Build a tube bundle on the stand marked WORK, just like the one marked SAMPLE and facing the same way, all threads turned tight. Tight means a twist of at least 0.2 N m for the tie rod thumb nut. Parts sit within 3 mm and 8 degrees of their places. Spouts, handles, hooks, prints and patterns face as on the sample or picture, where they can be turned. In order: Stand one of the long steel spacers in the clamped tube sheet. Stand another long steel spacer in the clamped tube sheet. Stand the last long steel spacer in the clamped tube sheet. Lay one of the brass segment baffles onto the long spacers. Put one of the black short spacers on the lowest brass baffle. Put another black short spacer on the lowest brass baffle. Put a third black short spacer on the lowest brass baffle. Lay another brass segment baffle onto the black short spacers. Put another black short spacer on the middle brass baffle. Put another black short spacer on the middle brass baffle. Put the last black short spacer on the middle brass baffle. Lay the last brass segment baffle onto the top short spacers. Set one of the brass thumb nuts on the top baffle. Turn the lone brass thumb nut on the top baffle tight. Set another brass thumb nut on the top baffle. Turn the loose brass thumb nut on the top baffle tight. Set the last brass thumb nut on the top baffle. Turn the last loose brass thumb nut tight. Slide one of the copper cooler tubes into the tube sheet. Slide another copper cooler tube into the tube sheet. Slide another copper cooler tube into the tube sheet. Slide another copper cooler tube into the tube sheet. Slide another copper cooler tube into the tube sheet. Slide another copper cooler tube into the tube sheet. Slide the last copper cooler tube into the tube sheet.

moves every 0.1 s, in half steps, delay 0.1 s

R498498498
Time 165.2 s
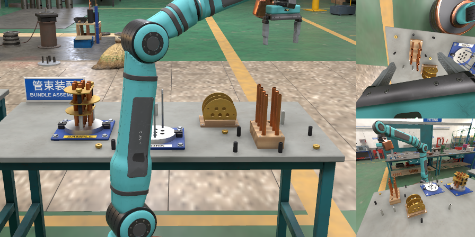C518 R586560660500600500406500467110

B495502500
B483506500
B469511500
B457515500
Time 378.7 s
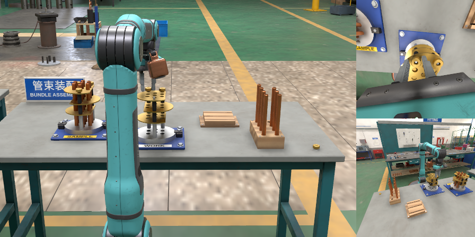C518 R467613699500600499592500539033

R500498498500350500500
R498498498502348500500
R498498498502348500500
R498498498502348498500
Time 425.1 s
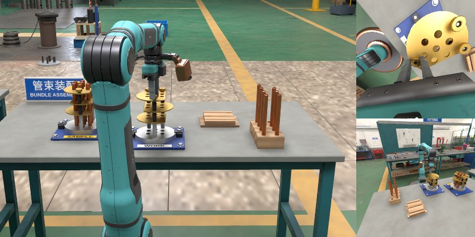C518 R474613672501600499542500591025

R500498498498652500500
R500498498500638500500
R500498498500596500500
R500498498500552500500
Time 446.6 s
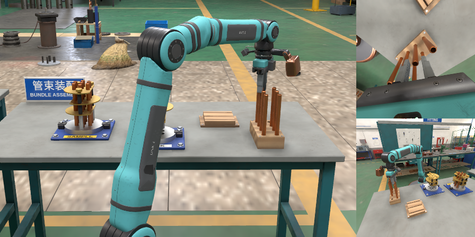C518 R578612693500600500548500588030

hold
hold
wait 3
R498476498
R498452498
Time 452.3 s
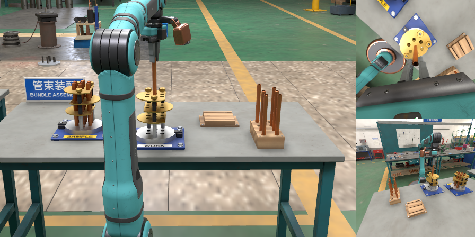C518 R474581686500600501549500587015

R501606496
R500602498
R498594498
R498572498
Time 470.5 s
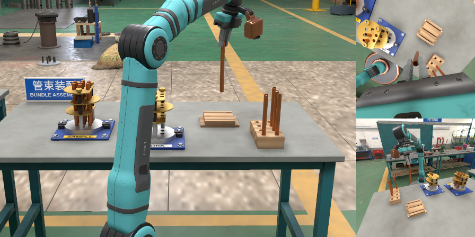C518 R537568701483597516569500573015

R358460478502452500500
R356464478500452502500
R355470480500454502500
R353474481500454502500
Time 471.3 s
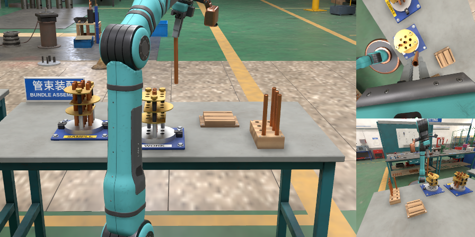C518 R491559695477597506525500597015

R399530496500490502500
R436540496
R468532498
hold
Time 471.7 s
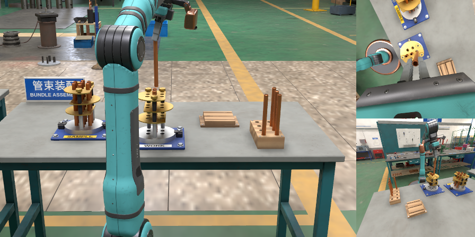C518 R474563695476597504517500599015

hold
hold
hold
hold
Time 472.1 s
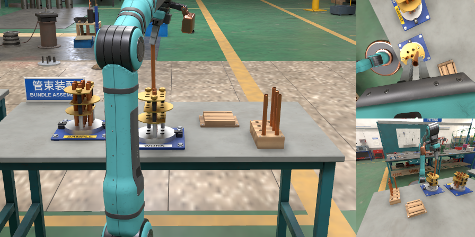C518 R472566695476597504517500599015

R503498496
R505500495
R509502494
R507506493
R503510494
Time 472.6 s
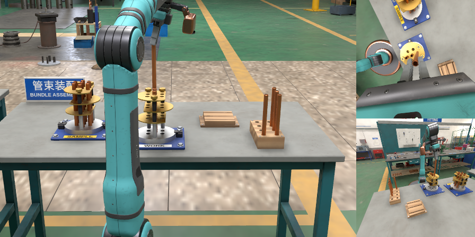C518 R473566695476597504517500599015

R501512496
R498512498
R498512498
R499512496
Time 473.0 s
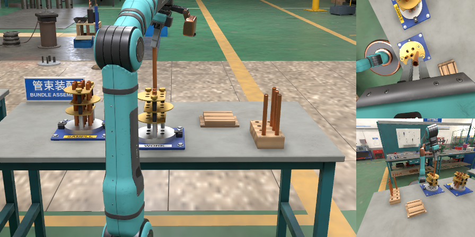C518 R474569694476597504517500599015

hold
hold
hold
hold
R498518498
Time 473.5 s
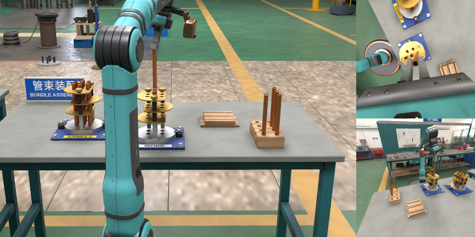C518 R474570694476597504517500599015

R498540498
R499568496
R499586496
R499598496
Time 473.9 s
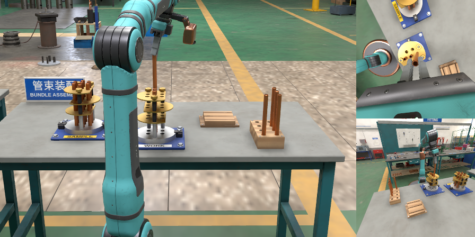C518 R474577694476597504517500599015

R499604496
R499606496
R500606498
R500602498
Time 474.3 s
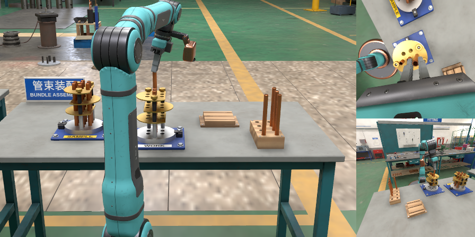C518 R473592694476597504517500599015

R500594498
R498574498
R498550498
R498526498
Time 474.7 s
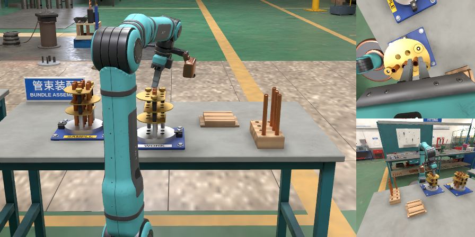C518 R474609694476597504517500599015

hold
R498502498
hold
hold
R498498498500500500510
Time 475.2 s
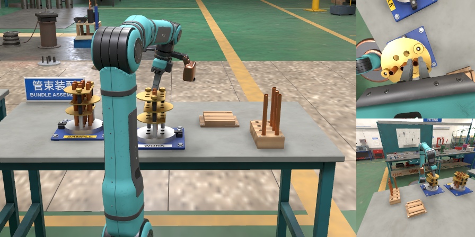C518 R474611694476597504517500599015

R498498498500500500506
hold
hold
R501494496
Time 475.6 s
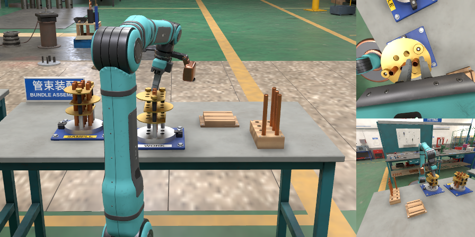C518 R473611694476597504517500599021

R501478496
R505456497
R524432492
R554418483500504498509
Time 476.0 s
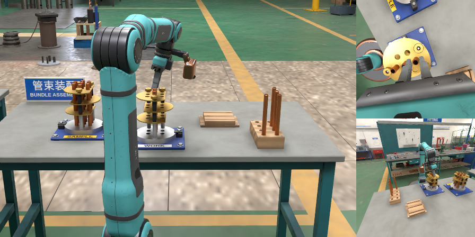C518 R474608694476597504517500599021

R590430474499514496500
R618452467497524493500
R637476464493534493500
R645492461494540491500
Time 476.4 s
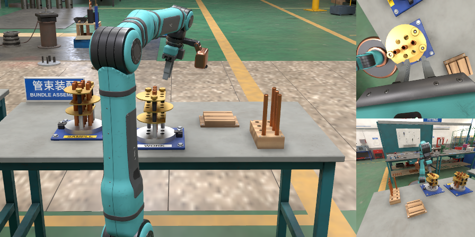C518 R485598691478597505523500597030

R649500462492546488500
R650504460492548486500
R650508460490548486500
R652510461490548486500
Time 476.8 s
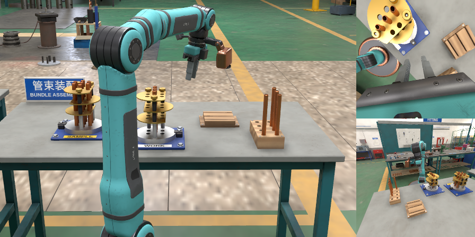C518 R511598685485599506548502588030

R652510459490550486500
R652510459492550486500
R650508458492550486500
R650508458492548486500
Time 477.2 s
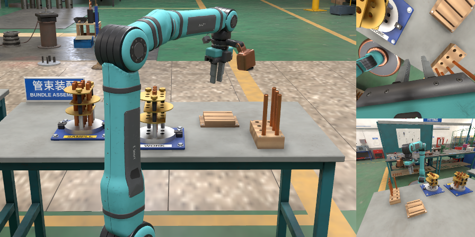C518 R535600679493600504569502572030

R650508458492542488500
R650506460494536491500
R646506460495526493500
R639506462
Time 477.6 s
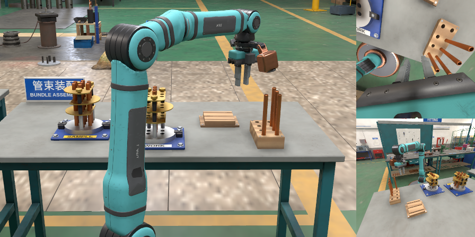C518 R559601673498600501584501555030

R614510468
R584514475
R548512484
hold
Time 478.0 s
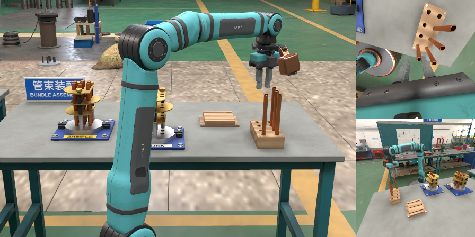C518 R576603668499600500586501551030

R507500495
hold
hold
hold
R500510498
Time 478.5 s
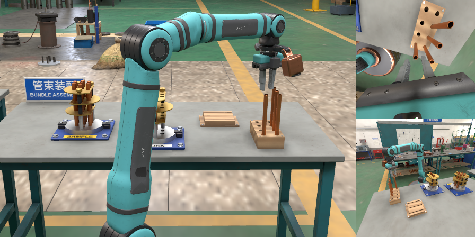C518 R578603668500600500586500551030

R500524498
R500538498
R498542498
R498536498
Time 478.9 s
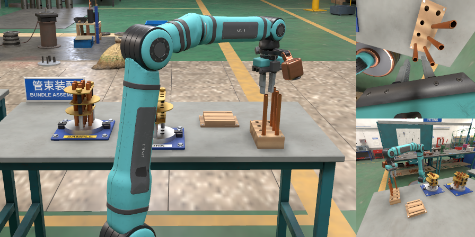C518 R578608668500600500586500551030

R498526498
R498514498
hold
hold
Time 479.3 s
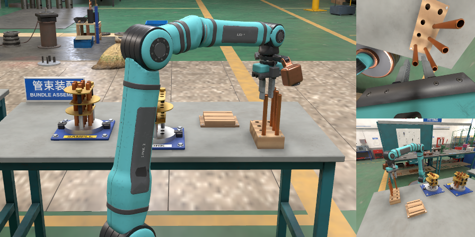C518 R578612668500600500586500551030

R498498498500500500470
hold
hold
hold
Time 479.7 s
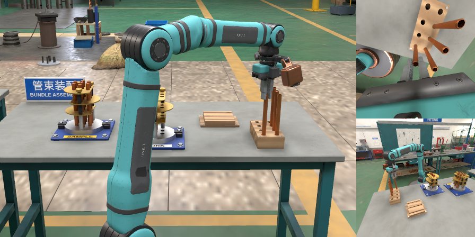C518 R578612668500600500586500551015

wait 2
R498478498
R498454498
R498418498
R492392499
R464388506
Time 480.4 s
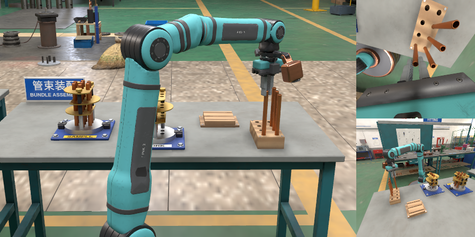C518 R578607668500600500586500551015

R428398515
R396414524
R379426527
R373434528
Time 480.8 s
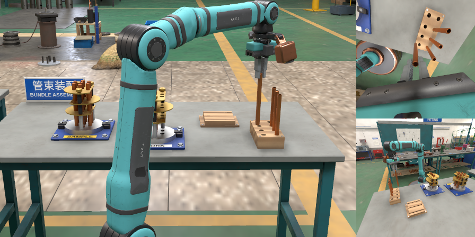C518 R570591670500600500586500551015

R371440529
R369446529
R367448529
R365452528500500500500
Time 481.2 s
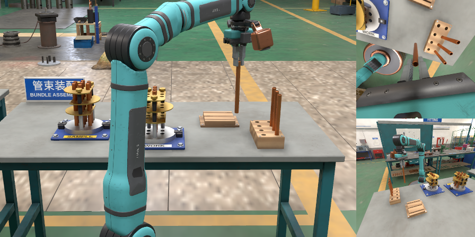C518 R550581675500600500586500551015

R362454530
R362456530
R362458530
R362460530
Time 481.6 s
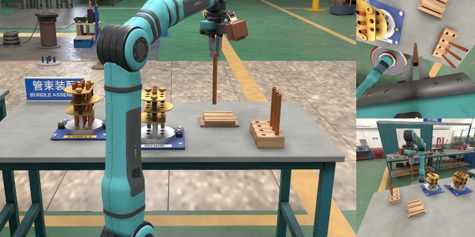C518 R528574680501600499586500551015

R360462529
R360466529
R360468529
R362472530
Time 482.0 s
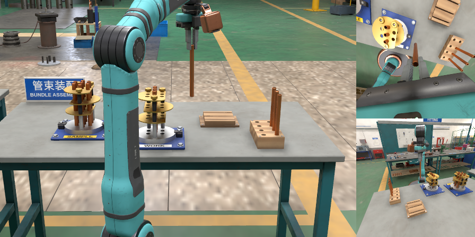C518 R507569686501600500586499551015

R369476529
R392488525
R419500518
R452504509
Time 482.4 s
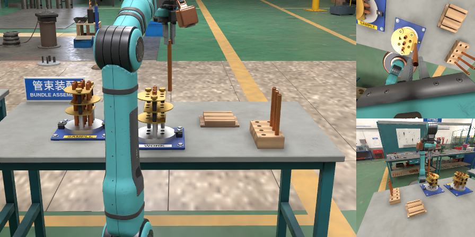C518 R486565690501600500586499551015

hold
hold
hold
hold
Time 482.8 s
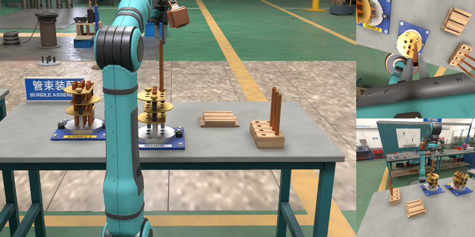C518 R481566692500600500586500551015

hold
R501500494
R502502490
R503504486
R502506488
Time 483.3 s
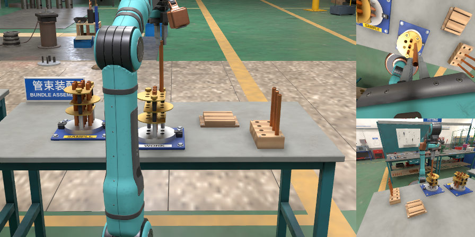C518 R481566691500600500586500551015

R501508492
R499510496
R498512498
R498512498
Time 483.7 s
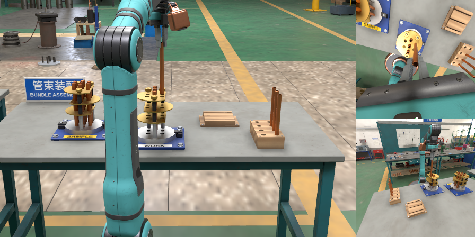C518 R481568691500600500586500551015

R498510498
R498506498
hold
hold
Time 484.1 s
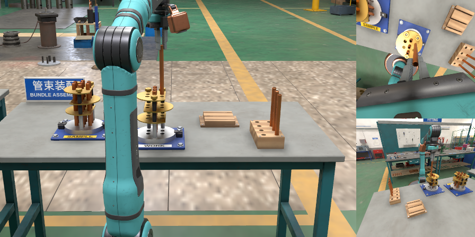C518 R481570691500600500586500551015

hold
R501518496
R501540494
R501568494
R499586494
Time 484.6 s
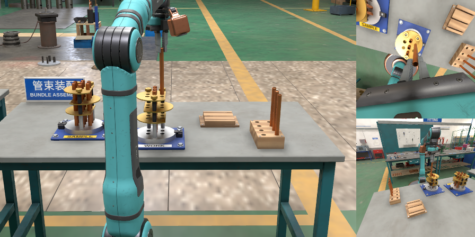C518 R481574690500600500586500551015

R499598496
R499604496
R499606496
R499604496
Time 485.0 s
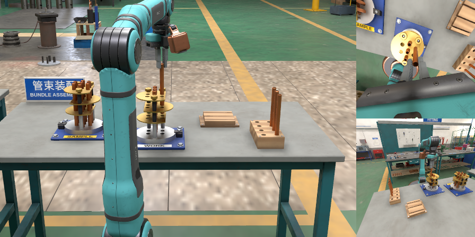C518 R481590690500600500586500551015

R499600496
R499594496
R500574498
R500550498
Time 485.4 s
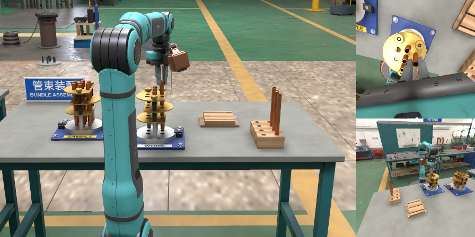C518 R481605690500600500586500551015

R500526498
hold
R498502498
hold
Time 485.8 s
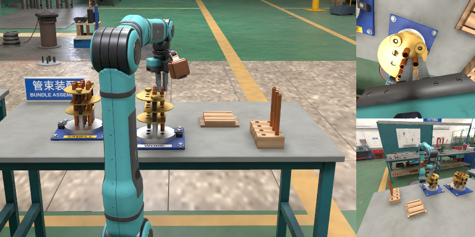C518 R481611690500600500586500551015

hold
R498500498500502500510
R500500498500502500506
hold
hold
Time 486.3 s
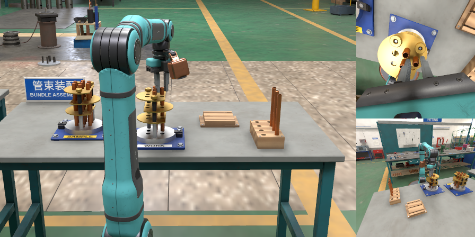C518 R481612690500600500587500550024

R498486498
R498468498
R511446498
R531426498
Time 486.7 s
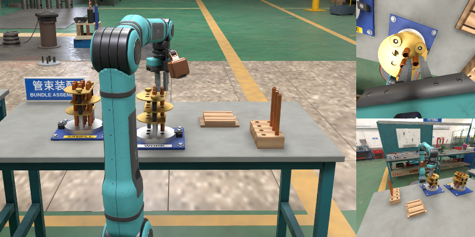C518 R481610690500600499587500550021

R562424497500500500509
R594438499
R620460500
R634480500
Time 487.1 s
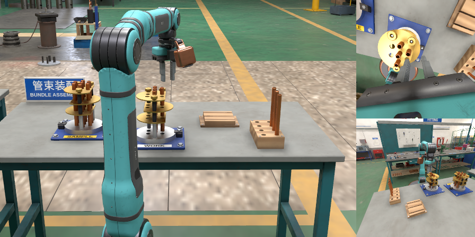C518 R487601690500600500587500550030

R640492501
R642500502
R642504502
R642508502
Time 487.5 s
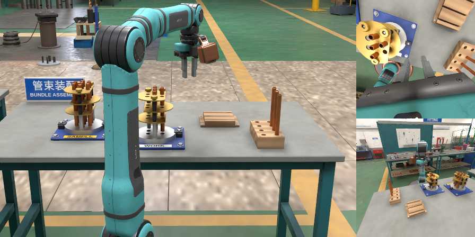C518 R510597691500600500587500550030

R642508502502500498500
R644510502
R644508502
R644510502
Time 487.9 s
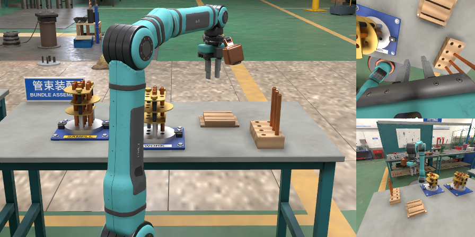C518 R533599691500600500587500550030

R642508502
R642508502
R642506502
R642506502
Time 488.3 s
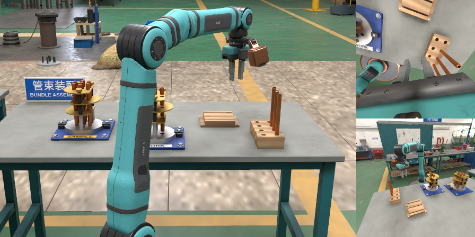C518 R555600692500600500586500550030

R640504501
R636504500
R620506500
R592510498
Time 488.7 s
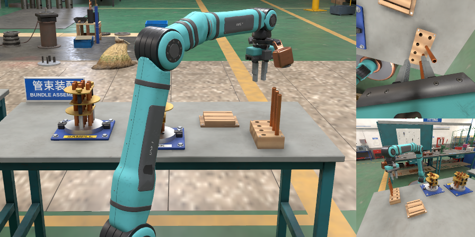C518 R575601693500600500587500550030

R559510499
hold
R513502498
hold
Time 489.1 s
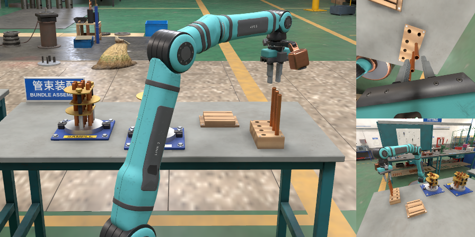C518 R590603693500600500587500550030

hold
hold
hold
R498510498
R496524497
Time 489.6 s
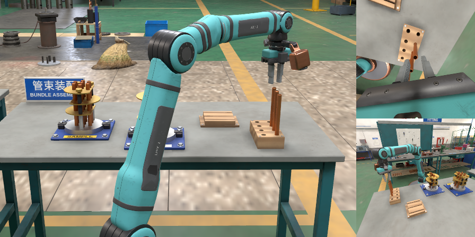C518 R591604693500600500587500550030

R496538497
R498542498
R498536498
R498526498
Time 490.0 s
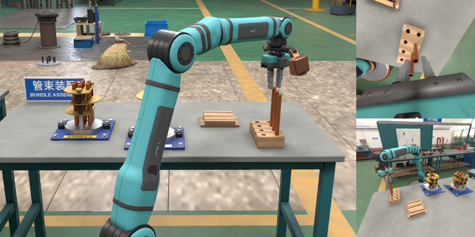C518 R590610693500600500587500550030

hold
hold
hold
R500498498500500500470
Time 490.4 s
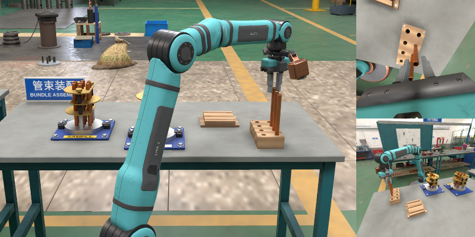C518 R590612693500600500587500550030

hold
hold
hold
hold
hold
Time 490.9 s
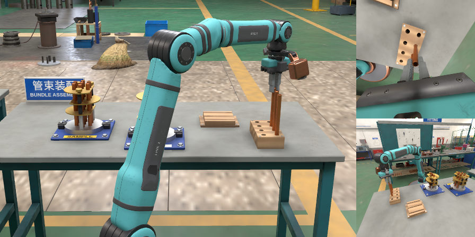C518 R590612693500600500587500550015

R498476498
R498452498
R494414497
R487386496
R456382496
